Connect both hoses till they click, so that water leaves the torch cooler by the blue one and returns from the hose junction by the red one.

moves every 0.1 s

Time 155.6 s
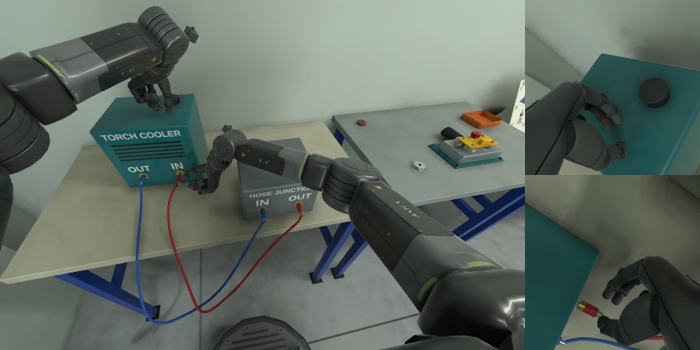C547 R438622359405531499531595504021t515528625i524565625m507565625r490540566l479539559e543579317 L426572385498600508591505459022t515472625i524435626m506435626r490459566l479461560e415531299 E491546

R489503496499500501500 L501506497500499501500
R488503496 L501509495500499501500
R487503496 L501515496
R489502498 L500518497
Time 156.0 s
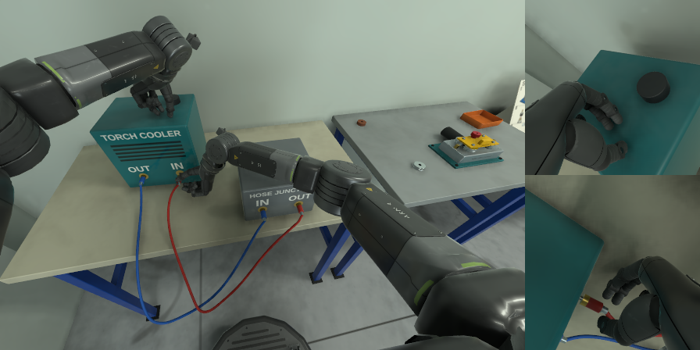C547 R433623358405530499530595503021t515528625i524565625m507565625r490540566l479539559e538579316 L427575384496600509591507459021t515471624i524435626m506435626r490459566l479461560e414532299 E491546

R492502499 L500519498
R494502501
R496502502
Lt498505502m500501500
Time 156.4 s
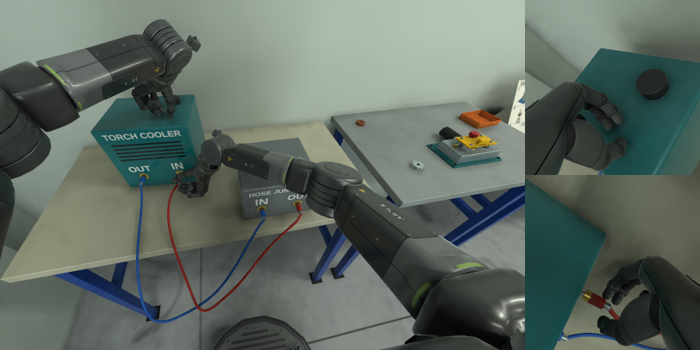C546 R430624358405530499530595503021t515528625i524565625m507565625r490540566l479539559e533580317 L426575385497600509591507459018t517468623i524435626m506434625r490459566l479461560e413533300 E491546

Lt497506502
Lt497507502
hold
Lt497508502
R499500502 Lt497509502
R498501504
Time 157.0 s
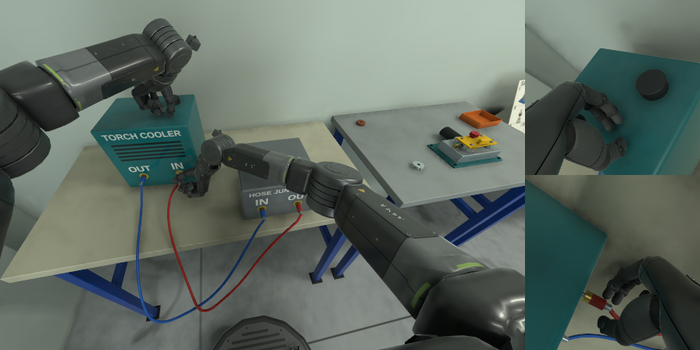C546 R430624358405530499530595503021t515528625i524565625m507565625r490540566l479539559e534580317 L427575385497600509591506459018t516468623i524435626m506436625r490459566l479461560e413533300 E491546

Lt496510502
Lt496510503
Lt496511503
Lt496511503
Rt500502500i500499500m500499500 Lt496512502
Rt500506500i500495500m500495500
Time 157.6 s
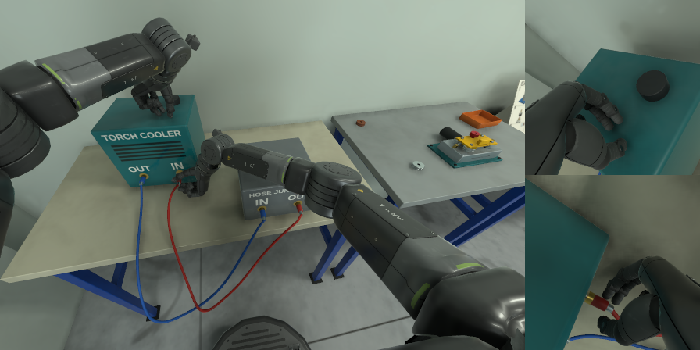C546 R430624359405530499530595503021t515529625i524565625m507565625r490540566l479539559e533579316 L426575385498600510591506459018t516469624i524435626m506436625r490459566l479461560e413533300 E491546

Lt496513502
Rt500505500i500495500m500495500
Rt500505500i500499500m500495500 Lt495513502
R499500501t500505500m500495500 Lt495514502
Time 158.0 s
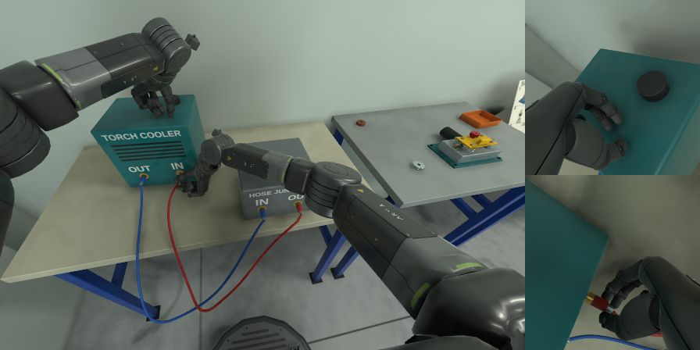C546 R430625359405530499530595503010t515535625i524561626m507559625r491540566l479539559e533579316 L426575385498600510591506460019t516469624i524435626m506436625r490459566l479461560e413533300 E491546

Rt500500499m500495500
Rt501507498i499495499m499497499
Rt503526489i498486495m499489494r500501498l500501499 Lt495515502
Rt506542477i496478490m498481488r500500497l500500497
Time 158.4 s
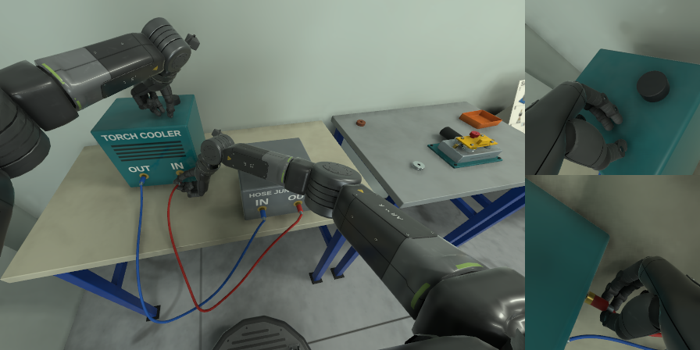C546 R430625359405530499530595503005t515538624i524560626m506556625r491540565l479539559e533579316 L426575385498600510591506460019t516470624i524435626m506436625r490459566l479461560e413533300 E491546

Rt508545471i495475488m498479486
R499500505t506538478i496479491m498482489r499500497l501500497 Lt495515502
R499500509t505533482i497482492m498485491r499500497
R500500513t506537479i497479491m498482490l501501498e492492501 Lt494515502
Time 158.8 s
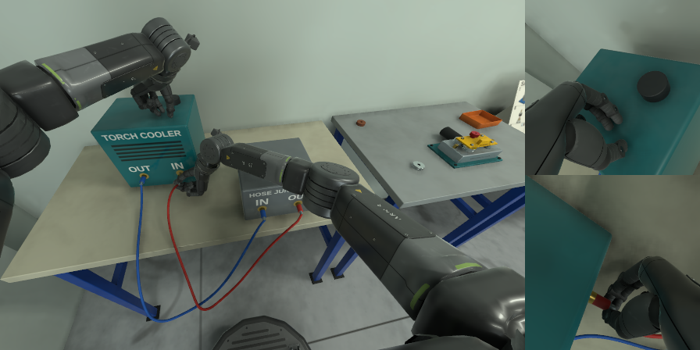C546 R429625360405530498530595503002t514540623i520559625m506555624r490540561l479539555e531579316 L426575385498600510591506460020t516470624i524435626m506436625r490459566l479461560e413533300 E491546

R501500514t508540475i499477489m498481488r500501497l500500498e493491501
R502500513t509544471i499475488m498479487l500500498e495494502 Lt493516501
Rr500501497l500500498
R503499512501501500500l500501498 Lt492517501
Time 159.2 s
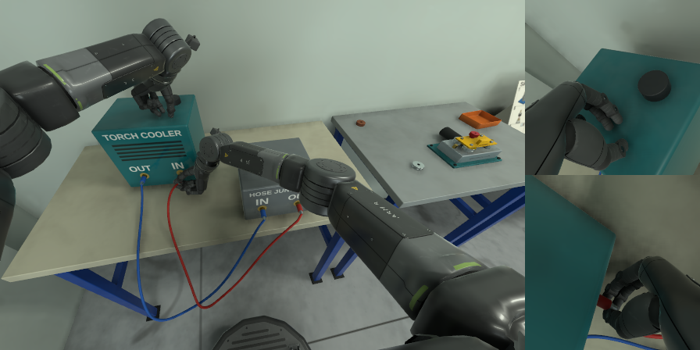C546 R428625361405530497530595503001t513541623i524558625m506555624r490541559l479540553e529577317 L426575385498599510591506460020t517470624i524435626m506436625r490459566l479461560e414533301 E491546

Rr500501498 Lt491516502
Lt491516502
hold
Rm499478487r500501499l500501499 Lt490516502
R504498512
R505496512 Lt490516501
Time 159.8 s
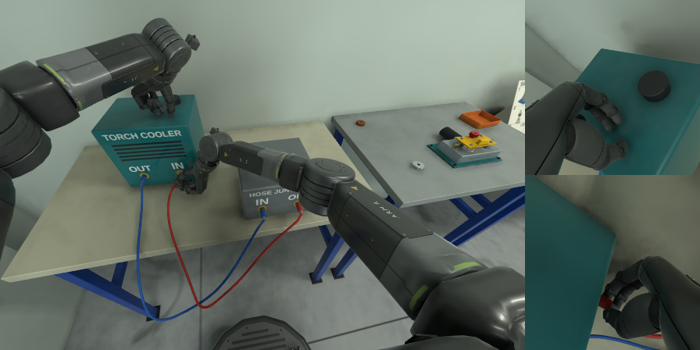C546 R428625361405530496530595503000t513541623i524558625m506555624r490542556l478541551e529577317 L426575385498599510591506460020t516470624i524435626m506436625r490459566l479461560e414533301 E491546

R505496513e502492504
R504497515e500491503 Lt490516501
R504497516e498493502 Lt490516501
R504497517
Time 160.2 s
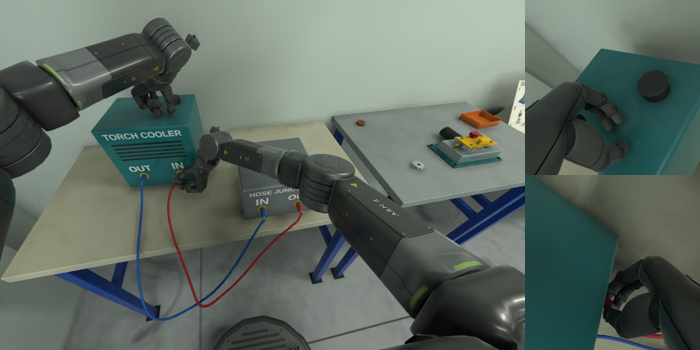C546 R428624362405530496530595503000t513541623i524558625m506555624r490543556l478542551e529575317 L426575385498599510591506460021t516471624i524435626m506436625r490459566l479461560e414533301 E491546

R504498516 Lt489515501
R504498515
R504497515
R504497514
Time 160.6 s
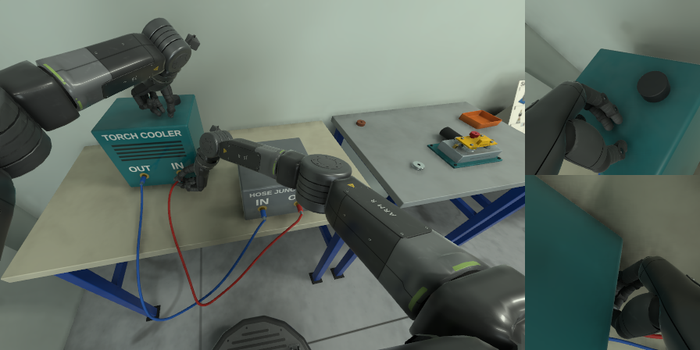C546 R428624363405531496530595503000t513541623i524558625m506555624r490543556l478542551e527575317 L426575385498599510591506460021t516471623i524435626m506436625r490459566l479461560e414533301 E491546

R505497514
Lt489514502
L500518500t492512502i499501500
Lt498496499i499505498m500504498r500500498l500500499
Lt498502501i500500499m500499500r500501500l501500500
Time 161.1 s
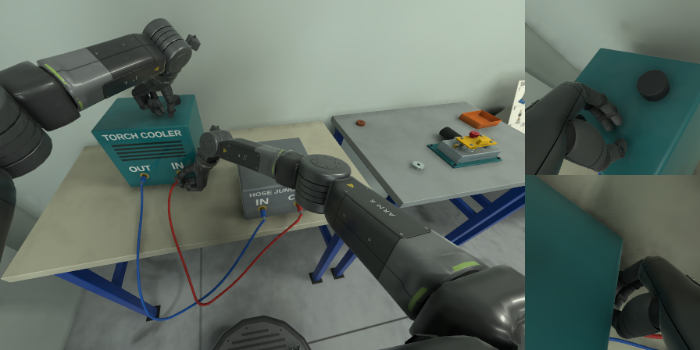C546 R428624363405530496530595503000t513541623i524558625m506555624r490543556l478541551e527575317 L427575385498600509591506460015t516468623i523438625m506437624r490459566l479461559e414533301 E491546

Lt498503501i500499500m500499500l501500500
Lt497506502r500500501l500500501
R504498516 Lt496507503m500498501
R504498518 Lt496508503
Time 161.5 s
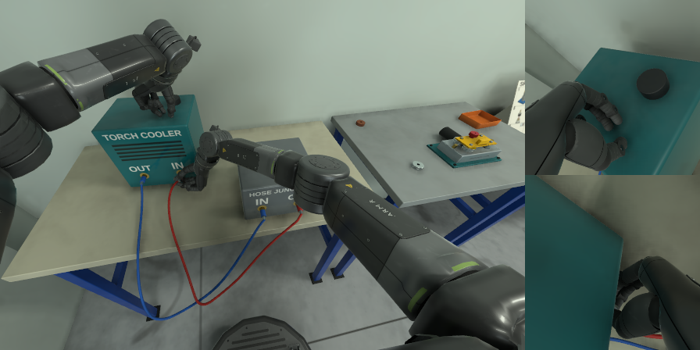C546 R428624364405530496530595503000t513541623i524558625m506555624r490543556l478542551e526575317 L427575385497600510591506459017t517467623i523436625m506435625r490460567l479461560e414533301 E491546

Lt495508503
Lt494510502
R505497512
R506497505 Lt493511502
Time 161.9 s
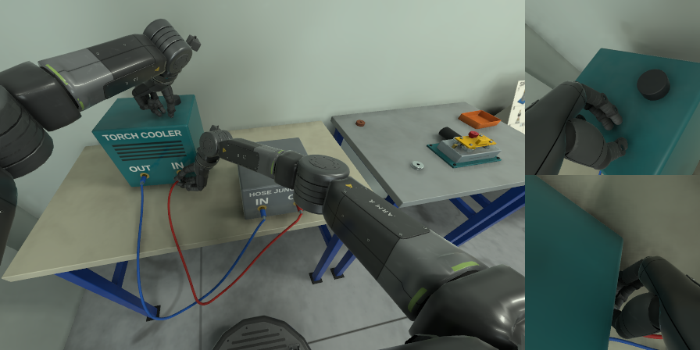C546 R428624364405530496530595503000t513541623i525558625m506555624r490543556l478541551e526575317 L427575385498600510591506459018t517468624i523436625m506435625r490460567l479461560e414533301 E491546

R507498500 Lt493511502
R507498497 Lt494511502
R506498497
hold
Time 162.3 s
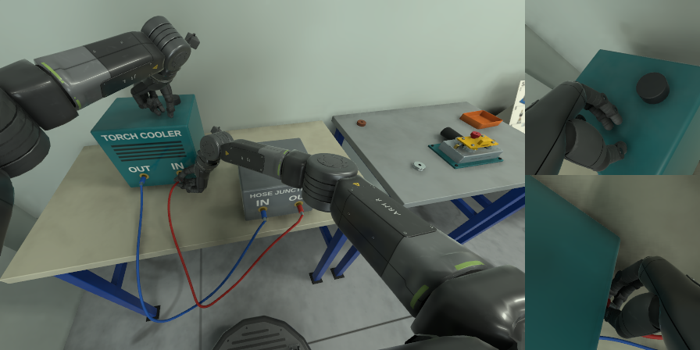C546 R429624361405530498530595503000t514541623i525558626m506555624r490543556l478542551e531575317 L427575385498600509591505459021t514472624i523436625m506435625r490460567l479461560e414533299 E491546

hold
R502499500 L501514498t496511501i500497500m500498500
R500500501t506533481i495482492m499485492r500500502l500499501 L501508498t496514501i500495500m500496500
Rt503508495i498497497m500501498r500499503l501498505 L501504498t496515501
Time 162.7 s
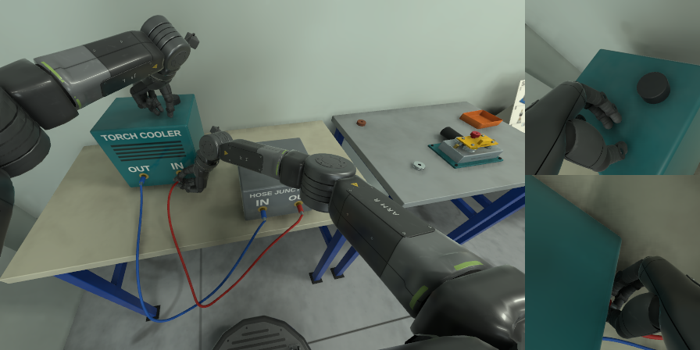C547 R428624362405530498530595503000t513541623i524558625m504555623r490542557l478541551e530575316 L426574384498600508591505460026t515473625i523432625m506432625r490460567l479461560e414533299 E491546

R504498500t501486501i499509500m501513502r500498508 L502498498
R509497500t502483501i500511500m502515502r500499505l501499507 L503490498t497513500
R514495500t501481502i500511500m501513502 L503482498
R518494499t500491501i500505500m500505500r500500502 L503475497499498502500t502495499
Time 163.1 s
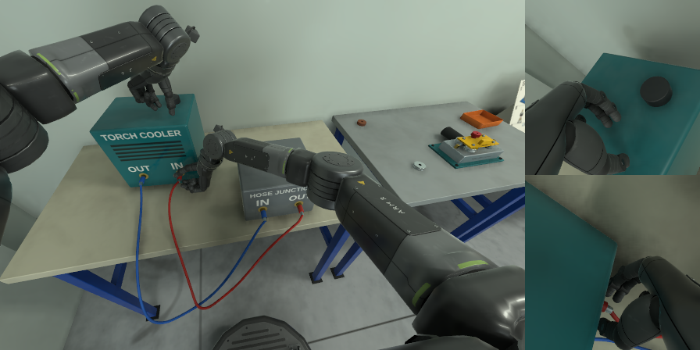C547 R431624361405530498530595503028t515526624i524569625m506569625r490541563l479539558e534574317 L427571384497600508591506459040t511486625i523431625m506431625r490460567l479461560e415531299 E491546

R519492498t500498500i500501500 L502475494498495504500t503491500
R518487497500500499500t500502500m500499500r500500502 L503476489496491506500t503491500
R516480494500501499500r500500502 L504477482494488508500
R514472485500502499500 L505480473493486509500t501497500
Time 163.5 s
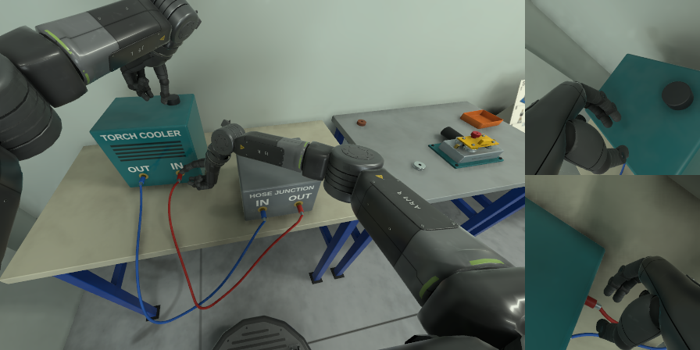C547 R439617360405531500531595503030t515524624i524570625m506570625r490541565l479539559e542572319 L427560378487599500595513472031t514477625i523431625m506431625r490460567l479461560e423526299 E491546

R514467474500502499500 L505484465493486509500e511487498
R513466467500501498500 L504490459493488508500e502477491
R513469465 L501494456495490506500e496467485
R516469467500500500500 L496499454496493504500e487466480
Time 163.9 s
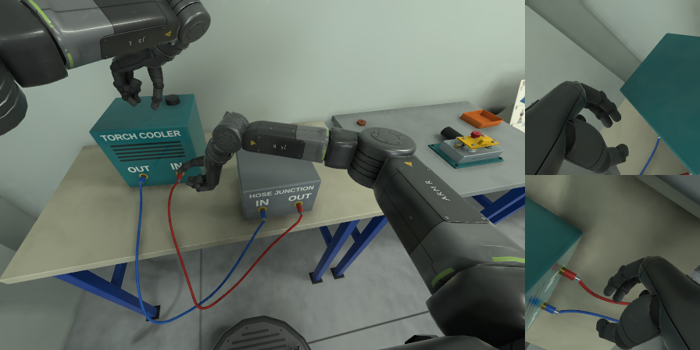C547 R444604347406533501533594503030t515524624i524570625m506569625r490541566l479539559e553564321 L428557361477597490597521486030t515476625i523431625m506431625r490460567l479461560e423516296 E491546

R522469472500500500500 L491502455e478471477
R528468479 L486503459500503498500e469472471
R531468484500499501500 L482502463503507495500e461476466
R534469488500498501500 L480500471505512492500e455485464
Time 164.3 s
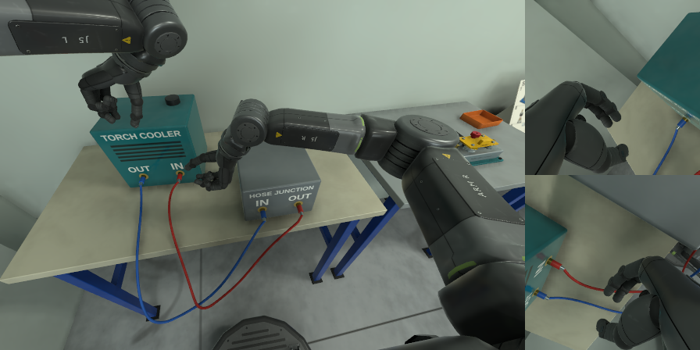C547 R456591339405532502533595503030t515524624i524570625m506569625r490541566l479539559e566557321 L421558346480598493596519481030t515476625i523431625m506431625r490460567l479461560e411504284 E491546

R536470491499498501500 L481498480507515490500
R534475493499498501500 L485497486507515489500
R530479493500497502500 L490497489507513491500
R523485493 L494498491505510494500
